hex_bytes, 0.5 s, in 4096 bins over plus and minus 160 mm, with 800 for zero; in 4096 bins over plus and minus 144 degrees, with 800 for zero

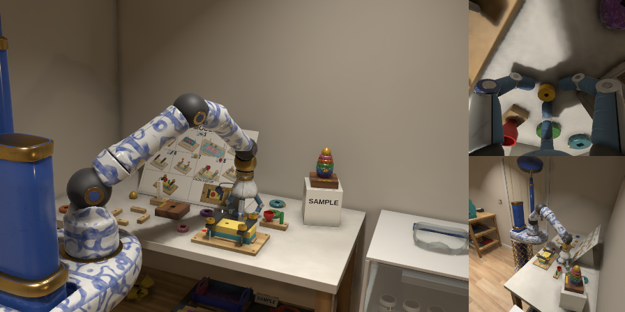R 58 706 1584, 0 100 0, 16 0 99, 42, tips 0 -29 133, 25 15 132, -25 15 132. Base. Camera 708, 1 29 96, 100 -4 0

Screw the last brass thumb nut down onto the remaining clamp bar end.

800800800800800800D0780084D8057A27BE80B86A7BC809800800800
